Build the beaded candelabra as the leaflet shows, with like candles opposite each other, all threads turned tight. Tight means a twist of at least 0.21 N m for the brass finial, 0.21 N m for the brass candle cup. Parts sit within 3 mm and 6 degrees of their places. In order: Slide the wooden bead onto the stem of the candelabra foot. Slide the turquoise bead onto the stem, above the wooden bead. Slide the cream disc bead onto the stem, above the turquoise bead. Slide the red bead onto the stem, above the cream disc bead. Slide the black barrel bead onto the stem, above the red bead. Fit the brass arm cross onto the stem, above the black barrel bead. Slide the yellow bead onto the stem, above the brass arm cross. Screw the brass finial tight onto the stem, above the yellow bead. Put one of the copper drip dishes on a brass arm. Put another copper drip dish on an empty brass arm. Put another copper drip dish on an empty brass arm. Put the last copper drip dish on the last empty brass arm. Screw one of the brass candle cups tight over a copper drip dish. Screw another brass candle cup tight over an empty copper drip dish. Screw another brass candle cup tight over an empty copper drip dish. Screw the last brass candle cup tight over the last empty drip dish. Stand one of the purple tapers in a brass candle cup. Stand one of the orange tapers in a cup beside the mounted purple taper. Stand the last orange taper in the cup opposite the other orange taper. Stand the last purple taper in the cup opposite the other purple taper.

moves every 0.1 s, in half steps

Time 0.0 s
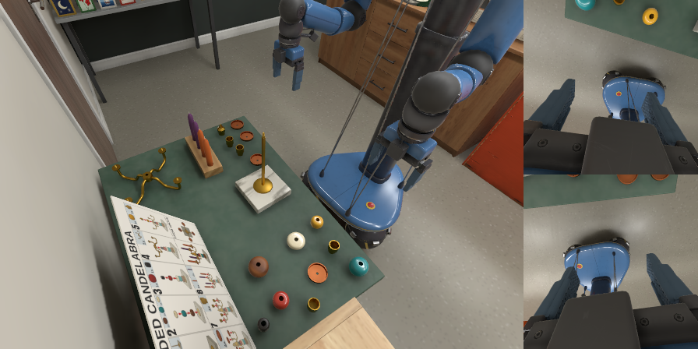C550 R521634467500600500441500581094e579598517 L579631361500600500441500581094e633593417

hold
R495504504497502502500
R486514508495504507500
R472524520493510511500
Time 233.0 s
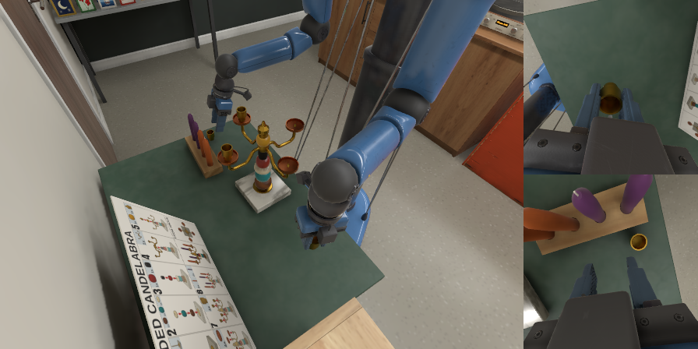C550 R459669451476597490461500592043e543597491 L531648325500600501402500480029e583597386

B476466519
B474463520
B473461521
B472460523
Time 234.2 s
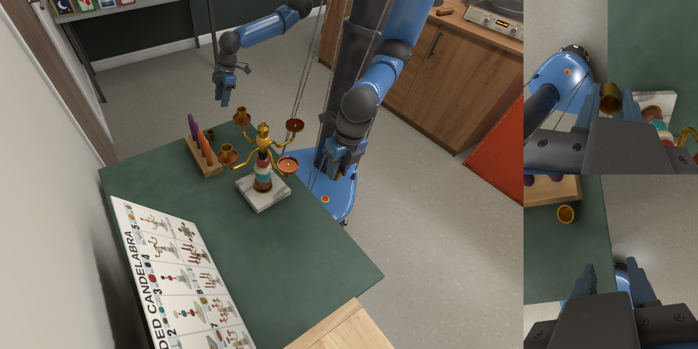C550 R459669487478597486445500584043e535597541 L552648376500600500407500463029e593597444

B491488507
B495494504
hold
hold
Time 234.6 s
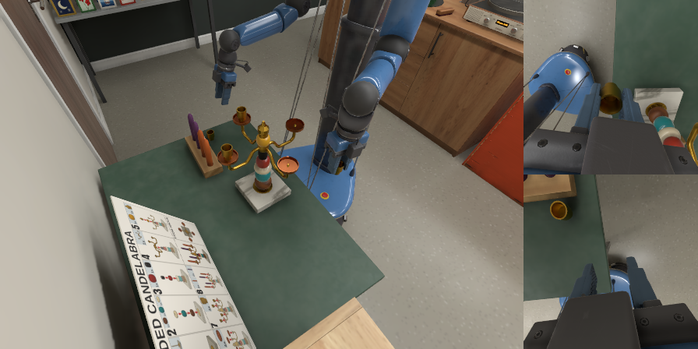C550 R459669489479597486444500583043e534597544 L554648380500600500408500461029e594597449

hold
hold
hold
R498500501 L498496504500498500500
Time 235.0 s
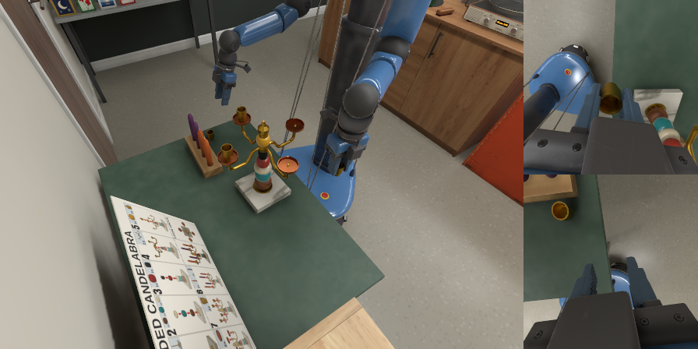C550 R459669488479597486444500583043e534597544 L554648379500600500408500461029e594597448

R497504490502498499500 L489496506500490500500
R491512476505496493500 L476494509500482500500
R481520454508496488500 L467490510500474500500
R473524434512496483500 L462488510500468500500
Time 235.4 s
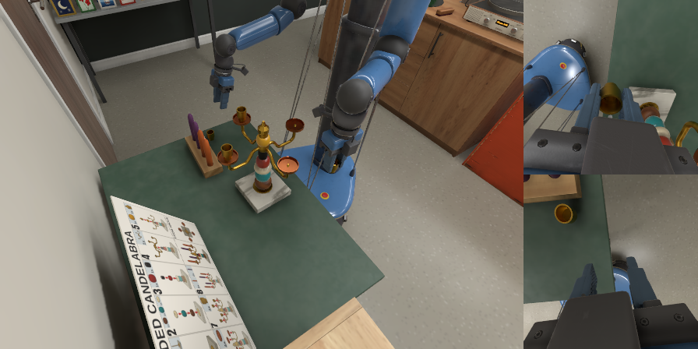C550 R457672483483598489443500582043e527598539 L550647381500600500413500450029e593597448

R471524421514496479500 L461484508501466502500
R471520418514496482500 L465478507504466502500
R476514427510492487500 L469472506504466502500
R483514440505490491500 L474470505502466503500
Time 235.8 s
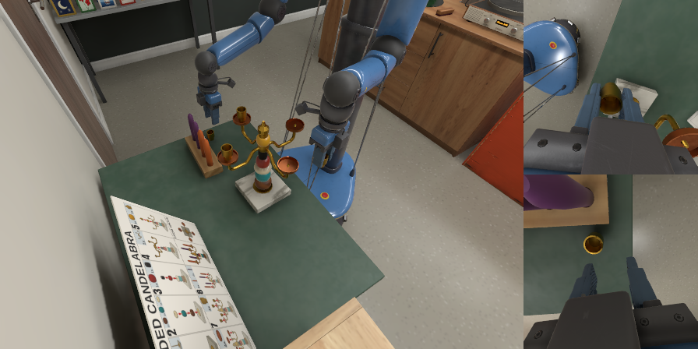C550 R450677466497600498439499579043e508594520 L542642383499600502429500429029e590596445

R491514459503490495500 L477468506502466503500
R497514477502492496500 L477464503502466503500
R498516491 L474462500501468504500
R499516498 L475462497501468502500
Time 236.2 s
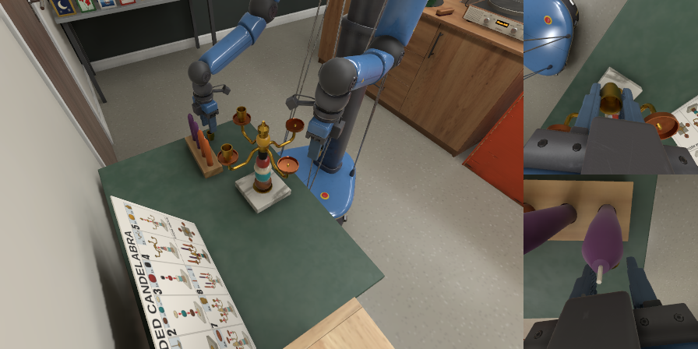C550 R449680460500600500435500576043e501591512 L536635384496600502450500413029e587595443

R500510500500500500500 L472462494501466502500
L470462488500466500500
R500500500 L468466482500466500500
L466468476500466500500
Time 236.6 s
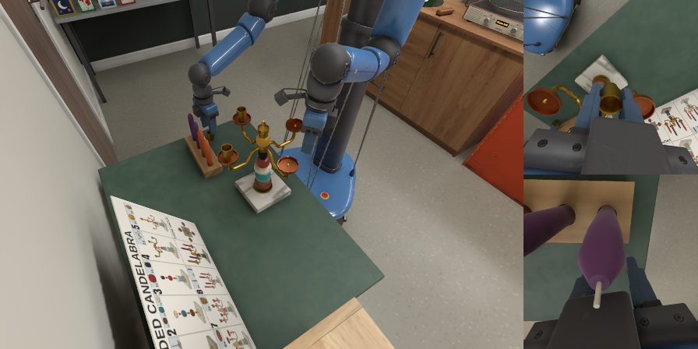C550 R449682460500600500435500576043e500590512 L530627381495600502474500403029e582593438

L460474468500468497500
L456482464499468496500
L459498464498474494500
L465512469498482494500
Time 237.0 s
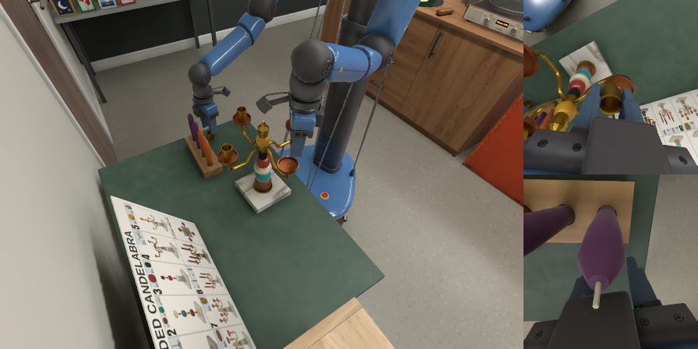C550 R449682460500600500435500576043e500590512 L520624374498600500497500400029e573588430

L481520482500490497500
L495520494500496500500
hold
L501502502
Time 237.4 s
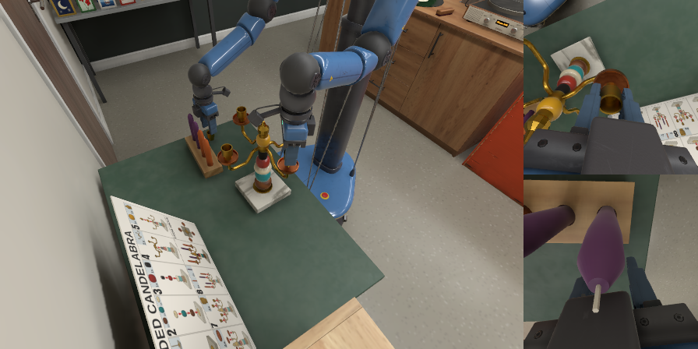C550 R449682460500600500435500576043e500590512 L518628371500600500502500400029e571587428

hold
hold
hold
L499500498
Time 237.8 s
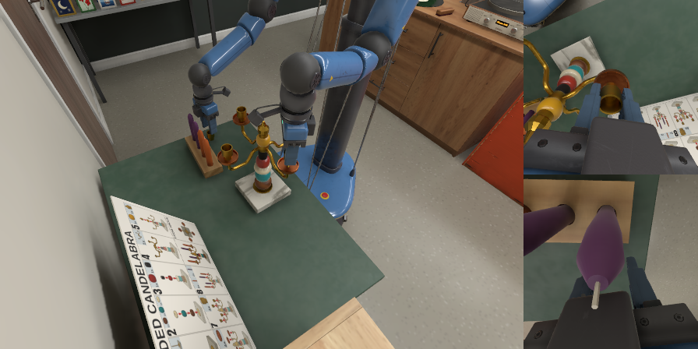C550 R449682460500600500435500576043e500590512 L518628371500600500502500400029e571587428

L499502496
L500506497
L500508500
L501510502
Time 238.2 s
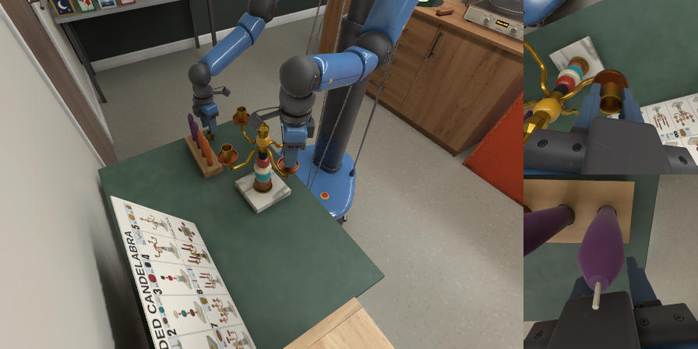C550 R449682460500600500435500576043e500590512 L517629371500600500502500400029e571587428

L500508500
L500504500
hold
hold
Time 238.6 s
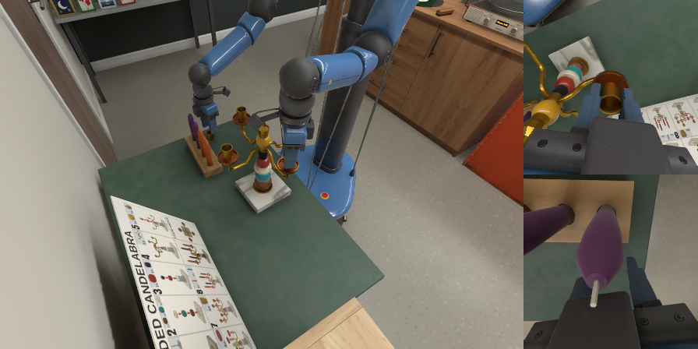C550 R449682460500600500435500576043e500590512 L517630371500600500502500400029e571587428

L500502500500526500500
L500502500500556500500
L500500500500582500500
L500500500500598500500
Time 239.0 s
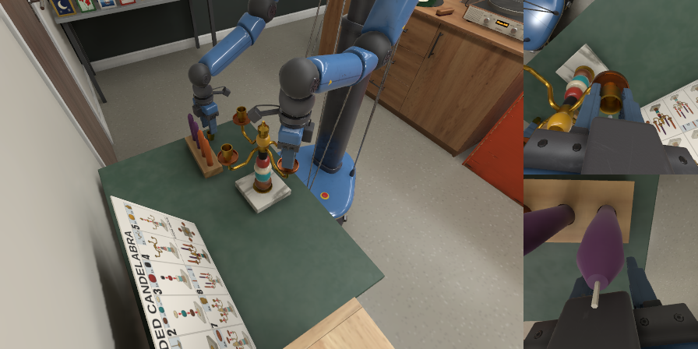C550 R449682460500600500435500576043e500590512 L517630371500600500465500406029e571587428

L500500500500602500500
L500500500500604500500
L500500500500604500500
L500500500500604500500
